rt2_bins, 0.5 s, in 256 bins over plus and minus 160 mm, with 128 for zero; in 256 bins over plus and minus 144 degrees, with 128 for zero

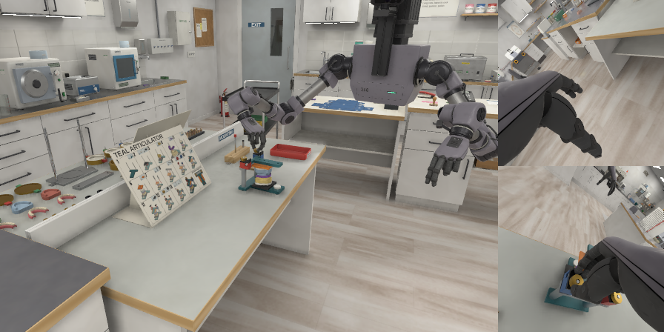R 497 -373 166, 0 2 -100, 6 100 2, 20, tips 15 29 124, 22 65 125, 5 64 125, -11 40 66, -27 38 59. L 470 360 214, 0 0 -100, -98 17 0, 96, tips 15 10 124, 26 -103 125, 5 -104 125, -11 -40 66, -27 -37 59. Base. Camera 1635 516 650, -72 -59 -37, -64 77 0

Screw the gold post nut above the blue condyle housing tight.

0 129 128 128 128 128 83 247 129 131 127 128 128 128 128 127 127 128 128 126 128 128 126 128 128 128 128 128 128 0 128 128 128 128 128 128 128 128 128 128 128 128 128 128 128 128 128 128
